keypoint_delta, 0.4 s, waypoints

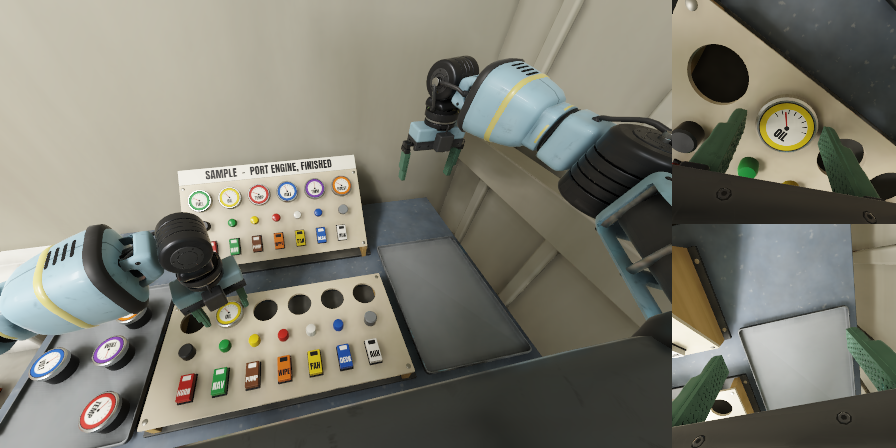R 223 340 543, 0 100 1, 98 0 18, 110. L -229 490 254, 0 100 -1, 83 0 56, 67. Base. Head -11 44. Camera 1430, 0 69 72, 100 0 0

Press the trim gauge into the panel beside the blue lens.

R500500500 L435481480505498504497500499 E500500
